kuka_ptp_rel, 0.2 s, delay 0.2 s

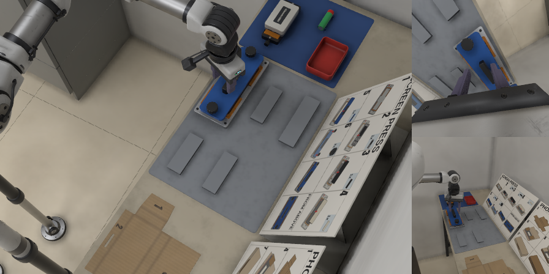R joints -32 96 93 97 84 86 114, 748 -149 96, 0 0 -100, -3 100 0, 46. Torso joints 625. Base. Camera 346 -746 1278, 21 38 -90, 81 -59 -6

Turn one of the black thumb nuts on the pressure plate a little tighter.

PTP_REL {A1 1.02, A2 0.01, A3 0.48, A4 -4.52, A5 -0.28, A6 0.19, A7 -4.75}
